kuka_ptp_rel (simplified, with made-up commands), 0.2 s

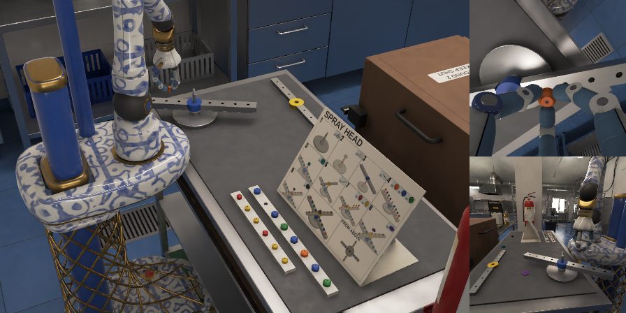R joints -42 3 10 134 -2 41 -54, 254 241 150, 3 2 -100, -29 96 1, 16, tips 0 -16 147, 13 7 147, -15 8 146. Torso joints 578. Base. Camera -296 -1446 1206, 34 72 -61, 90 -43 0

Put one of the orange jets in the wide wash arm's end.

PTP_REL {A1 -4.53, A2 2.84, A3 4.03, A4 -0.77, A5 -2.20, A6 -2.18, A7 3.43}
GRIP(1.7)
